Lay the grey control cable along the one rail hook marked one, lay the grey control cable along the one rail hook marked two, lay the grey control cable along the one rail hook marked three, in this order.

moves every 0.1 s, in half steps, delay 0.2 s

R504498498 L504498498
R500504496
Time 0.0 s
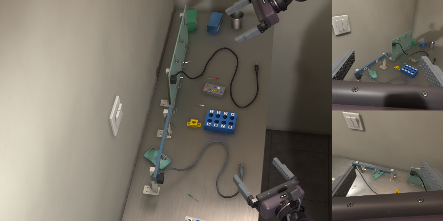C551 R522764543414550488484496599110e642761581 L531790438453507588588510546110e622828364

R496516491500498500492 L501500497
R490534482499492498500 L501500497
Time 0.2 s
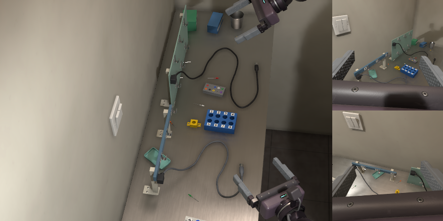C551 R522764543414550488484497599110e642761581 L531789438453507588588509546110e622828364

R483554475497490499484
R476572469497488499500
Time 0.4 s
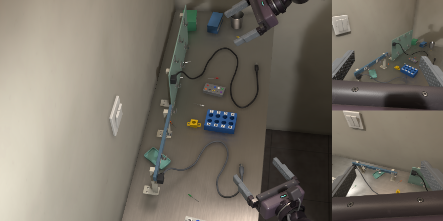C551 R521766542415550487483497598110e642761581 L531790438453507588588509546110e622828364

R473584466497484497488
R471588462497484497500
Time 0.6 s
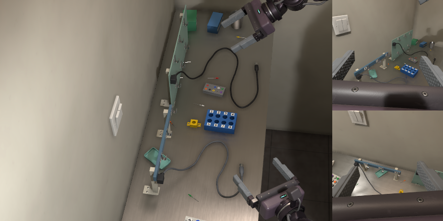C551 R519773539416551483479498598094e643760580 L531789438453507588588509546110e622828364

R471590462497484497492
R471588462495484498500
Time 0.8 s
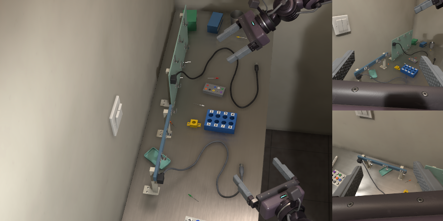C551 R515783535418552477473500596086e641759581 L531789438453507588588510546110e622828364

R471588462495484498492e444508517
R471590462497484497500
